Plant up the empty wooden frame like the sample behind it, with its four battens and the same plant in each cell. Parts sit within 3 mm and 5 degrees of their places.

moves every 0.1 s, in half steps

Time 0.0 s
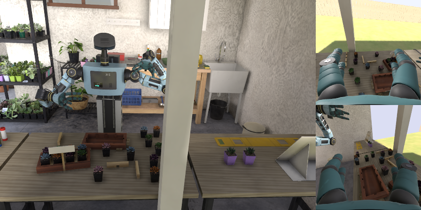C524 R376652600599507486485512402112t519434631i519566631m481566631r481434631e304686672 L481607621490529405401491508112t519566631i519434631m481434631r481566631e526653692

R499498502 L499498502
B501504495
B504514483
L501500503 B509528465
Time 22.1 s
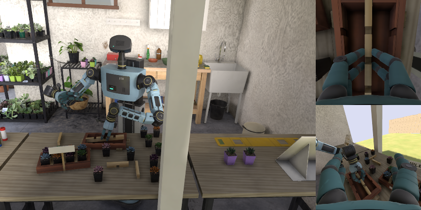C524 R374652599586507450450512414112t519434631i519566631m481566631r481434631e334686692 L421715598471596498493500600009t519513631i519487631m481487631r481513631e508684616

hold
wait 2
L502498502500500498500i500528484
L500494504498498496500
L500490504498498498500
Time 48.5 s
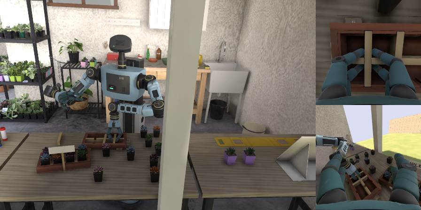C524 R374652599586507450450512414112t519434631i519566631m481566631r481434631e334685693 L436718599504595469400501492013t519514631i519485631m481485630r481514630e509659601

Lt500508500i500494500m500493501r500507500
Lt500505500m500496501r500505501
hold
Lm500500501
L500498500
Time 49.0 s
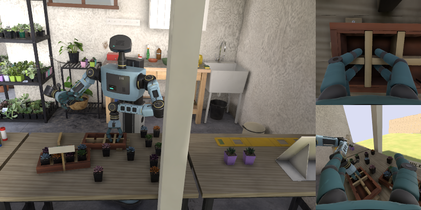C524 R374652599586507450450512414112t519434631i519566631m481566631r481434631e334685693 L437719599504595470400501492026t519522631i519479631m481479630r481521631e509659601

R498506502502502502500t500502501i500497501m500497501r500503501 L500488500
R492516502504504504500t500508503i500488504m500488504r500512504 L502472500
R486526503508506508500t500503501i500497501m500497501r500503501 L510446493
R484534505511506509500t500511503i500482504m500482504r500518504 L525420478
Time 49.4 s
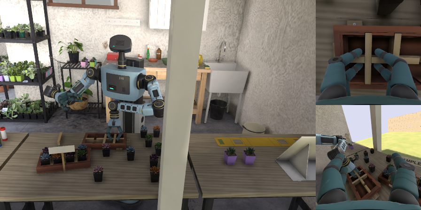C524 R373654599586509449448513415106t519438633i519560633m481560633r481440633e333685694 L437716599503595469400501491027t519522631i519478631m481479631r481521631e510658601

R482536505513508511500t500500498i500502498m500502498r500498498 L545410453498502500500
R484538503515510513500i500502497m500502497r500498497 L572416426498506500500
R482538503515512515500t500497497i500506496m500506496r500494496 L591428406496508500500m500499500r500501500
R484536503517512517500t500502499i500501498m500501498r500499498 L600436398496510500500
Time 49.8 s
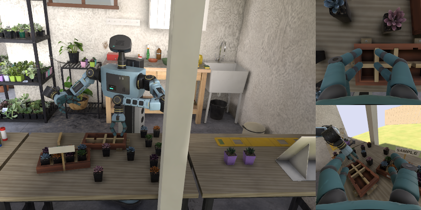C524 R369661599582520446443516420103t519440631i519559632m481559632r481441632e331684698 L447701588502595469400500494027t519522631i519478631m481479631r481521631e522649603

R482538505517512517500t500504499i500497499m500497499r500503499 L602440396496510500500
R482538505519514517500t500505500i500495500m500495500r500505500 L602440396496510500500
R480538505519514517500t500505500i500495500m500495500r500505500 L604440394494510500500t500501500i500499500
R480536503521514519500t500505500i500495500m500495500r500505500 L604440394494512500500
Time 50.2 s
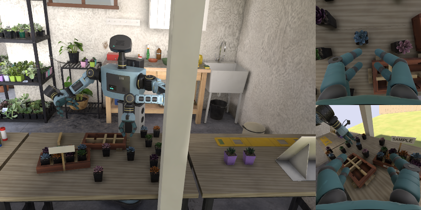C524 R366668599574534442435518426093t519445631i519555631m481555631r481445631e328681701 L464690570500594467400500500027t519522631i519478631m481478631r481522631e537643612

R482536503521514519500t500505500i500495500m500495500r500505500 L604440394494512500500
R482536503521516519500t500505500i500495500m500495500r500505500 L602440396494510500500
R482538503521516519500t500505500i500495500m500495500r500505500 L598444400494510500500m500499500r500501500
R480536503521516521500t500504500i500495500m500495500r500505500 L591446406
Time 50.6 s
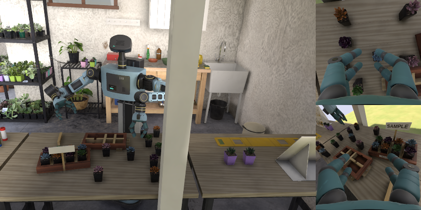C524 R363674599566547441428519434083t519451631i519550631m481550631r481450631e325677703 L479682554497594465400499506028t519522631i519478631m481478631r481522631e543639618

R480536503523516521500t500509500i500486500m500486500r500514500 L575456421496506498500
R480536503523516521500t500504500i500496500m500496500r500504500 L557466440
R482538503523516521500t500505500i500495500m500495500r500505500 L534480464
R482538505523516521500t500506500i500492500m500492500r500508500 L517488483
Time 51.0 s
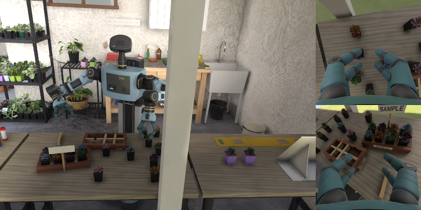C524 R359682599553563443419518445068t519458631i519542631m481542631r481458631e323673703 L492674540496593464400499510029t519522631i519478631m481477631r481523631e543638618

R482538505523516521500t500504500i500496500m500496500r500504500 L506494496498500500500
R480536505521516521500t500509500i500487499m500487499r500513499
R480536503521516521500t500503500i500498500m500498500r500502500
R482536503521516519500t500507499i500490499m500490499r500510499
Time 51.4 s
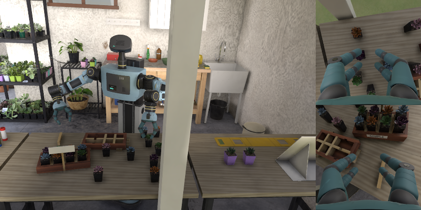C524 R355689600539576448412514455051t519466631i519533631m481533631r481467631e321671700 L493674539496593463400499510029t519522631i519478631m481477631r481523631e543638618

R482538501521514519500t500501500i500501500m500501500r500499500
R482538501521514519500i500501500m500501500r500499500
R482538503519514519500t500502500i500497500m500497500r500503500
R482538503519514517500t500506499i500490499m500490499r500510499
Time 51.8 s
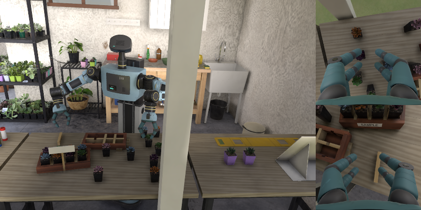C524 R352696600526586456407510464048t519467631i519532631m481532631r481468631e322671696 L493674539496593463400499510029t519522631i519478631m481477631r481523631e543638618

R482538503517512515500t500502500i500497500m500497500r500503500
R480538503517512515500t500511498i500484496m500484496r500516496
R480538503515510515500t500503501i500499501m500499501r500501501
R480538503515510513500t500506499i500490498m500490498r500510498
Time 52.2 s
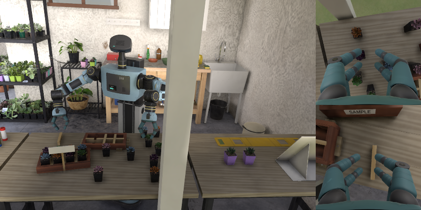C524 R348703600515592463404505472028t519476630i519520629m481520629r481480629e323671693 L493674539496593463400499510029t519522631i519478631m481477631r481523631e543638618

R482538503513508511500t500501501i500503502m500503502r500497502
R482536503511508509500t500505499i500494499m500494499r500506499
R486528503506506508500t500500501i500504501m500504501r500496501
hold
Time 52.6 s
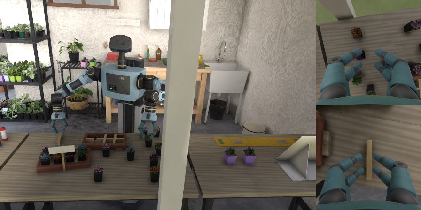C524 R345709601509595469403501476024t519479630i519519630m481519630r481481630e323672691 L493674539496593463400499510029t519522631i519478631m481477631r481523631e543638618

hold
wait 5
R500498504
hold
hold
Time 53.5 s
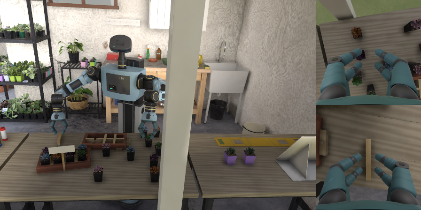C524 R345710601507595470403500477029t519477631i519523631m481523631r481477631e324672691 L493674539496593463400499510029t519522631i519478631m481477631r481523631e543638618

R498498502
hold
R500500502
R500512502
R502526502t500501500
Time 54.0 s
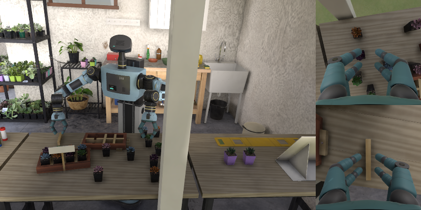C524 R345710601507595470403500477029t519477631i519523631m481523631r481477631e324672691 L493674539496593463400499510029t519522631i519478631m481477631r481523631e543638618

R502538502t500504499i500494499m500494499r500506499e510518499
R500540502t500503500i500497500m500497500r500503500 Le500496496
R500538502t500505498i500492498m500492498r500508498
R500532502t500499500i500501500m500501500r500499500
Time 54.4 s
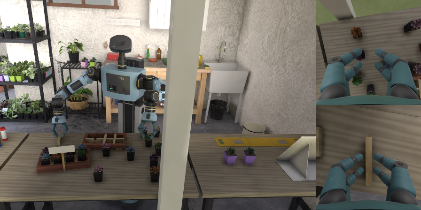C524 R345717601507595470403500477022t519481630i519519630m481519630r481481630e325675692 L493674539496593463400499510029t519522631i519478631m481477631r481523631e543638618

R500522502t500506499i500491498m500491498r500509498
Rt500498501i500502501m500502501r500498501
Rt500503499i500494499m500494499r500506499
Rt500503501i500499502m500499502r500501502
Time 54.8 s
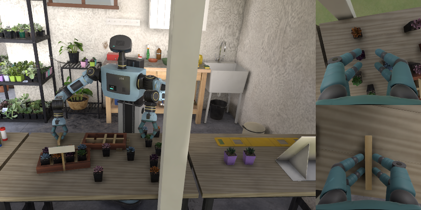C524 R345720601507595470403500477017t519483630i519516630m481516630r481484630e325675692 L493674539496593463400499510029t519522631i519478631m481477631r481523631e543638618

Rt500503501
Rt500502501i500498501m500503501r500497501
Rt500502499i500496498m500496498r500504498
Rt500509496i500485493m500485493r500515493
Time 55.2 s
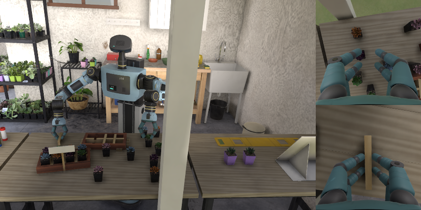C524 R345720601507595469403500477013t519485631i519514631m481515631r481485631e325675692 L493674539496593463400499510029t519522631i519478631m481477631r481523631e543638618

Rt500515493i500476488m500475488r500525488
Rt500517492i500474486m500474487r500526487
Rm500475487r500525487
hold
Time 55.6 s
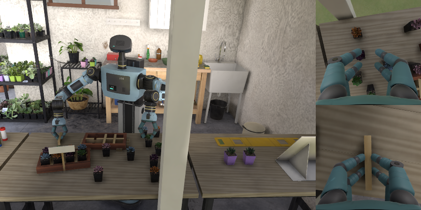C524 R345720601507595470403500477009t519487630i519512630m481512630r481487630e325675692 L493674539496593463400499510029t519522631i519478631m481477631r481523631e543638618

Rm500476487
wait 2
R500480502
R502456502
R516422501
R536402502502502500500
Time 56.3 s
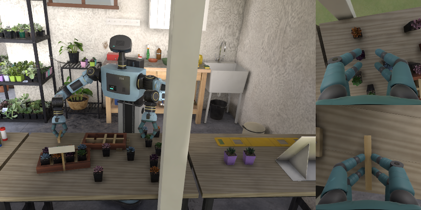C524 R346714601507595469403500477009t519487630i519512630m481512630r481487630e324674691 L493674539496593463400499510029t519522631i519478631m481477631r481523631e543638618

R580416497502506500500
R622446495504510502500e536516430
R654478493506512502500e557530416
R666490492506514500500e573532409
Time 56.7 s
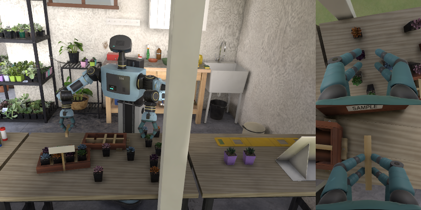C524 R359703600506595471402500481009t519487630i519512630m481512630r481487630e329675681 L493674539496593463400499510029t519522631i519478631m481477631r481523631e543638618

R668496494506516500500e570514406
R666498494506516500500e564488402
R656502495506514500500e563478408
R638508496504510498500e559474420
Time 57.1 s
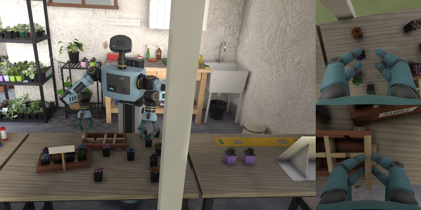C524 R391703598502597475400499491009t519487630i519512630m481512630r481487630e340675665 L493674539496593463400499510029t519522631i519478631m481477631r481523631e543637618

R598520498502506498500e545486449
R558530501 L498498504
R522528503
hold
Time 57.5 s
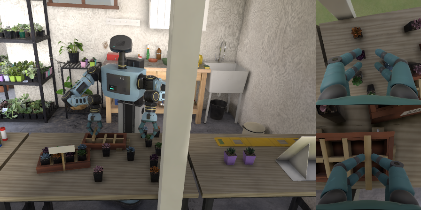C524 R404706598501597476400500494009t519487630i519512630m481512630r481487630e347674658 L493674539496593463400499510029t519522631i519478631m481477631r481523631e543638618

hold
hold
hold
R500500500502500496500
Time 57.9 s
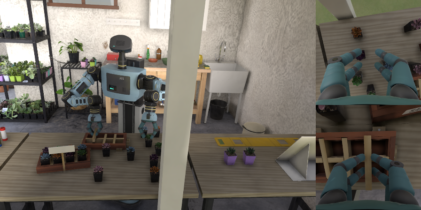C524 R405708598502597475400500493009t519487630i519512630m481512630r481487630e347674659 L493674539496593463400499510029t519522631i519478631m481477631r481523631e543638618

R500504498504500492500
R500508496505500488500
R500510498505500490500
R500510500
